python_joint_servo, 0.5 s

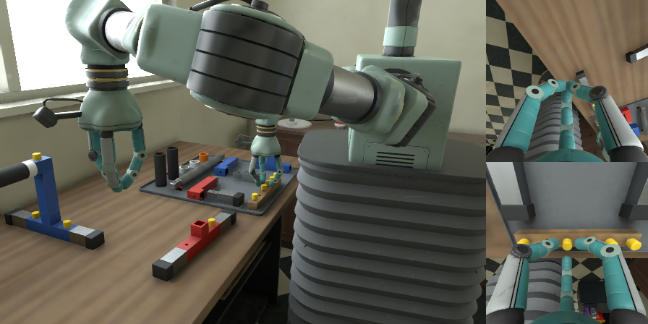R joints 86 46 -103 136 -133 97 10, 340 -185 864, 0 0 -100, -62 -79 0, 29, tips 0 -23 147, 19 11 146, -20 11 147. L joints 118 62 -107 98 -116 118 -13, 467 392 1061, 0 -1 -100, 99 -14 0, 0, tips 0 6 146, 7 -5 146, -7 -5 147. Torso joints 352. Base. Camera 132 866 1280, 24 -92 -32, -96 -26 2
right.servo_j([1.502, 0.808, -1.796, 2.374, -2.322, 1.696, 0.167])
right.gripper.move(0.029)
right.move_thumb(0.000, -0.023, 0.147)
right.move_index(0.019, 0.011, 0.146)
right.move_middle(-0.020, 0.011, 0.147)
left.servo_j([2.058, 1.078, -1.861, 1.704, -2.025, 2.065, -0.232])
left.gripper.move(0.000)
left.move_thumb(0.000, 0.006, 0.146)
left.move_index(0.007, -0.005, 0.146)
left.move_middle(-0.007, -0.005, 0.147)
torso.move(0.352)
base.move(0.000, 0.000, 0.000)

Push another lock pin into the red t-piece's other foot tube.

right.servo_j([1.472, 0.803, -1.812, 2.365, -2.356, 1.681, 0.178])
right.gripper.move(0.027)
right.move_thumb(0.000, -0.020, 0.147)
right.move_middle(-0.018, 0.010, 0.147)
left.move_thumb(0.000, 0.002, 0.145)
left.move_index(0.003, -0.002, 0.144)
left.move_middle(-0.003, -0.003, 0.145)
